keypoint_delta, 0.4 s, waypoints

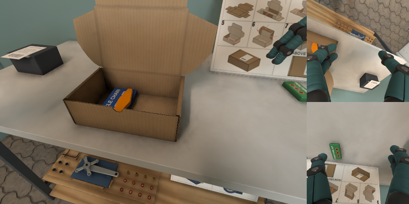R 332 116 297, 0 99 14, -100 0 2, 126, tips 0 -78 144, 12 77 145, -12 77 145. L -281 82 168, -3 99 13, -99 -1 -15, 92, tips 0 55 146, 12 -54 147, -12 -54 147. Base. Head -8 39. Camera 1046, 0 63 78, 100 0 0

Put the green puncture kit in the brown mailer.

R585525540488500485523501514t500510502i500481502m500480502 L500500500496500499504500501t500500500i500500500m500500500 B500500500
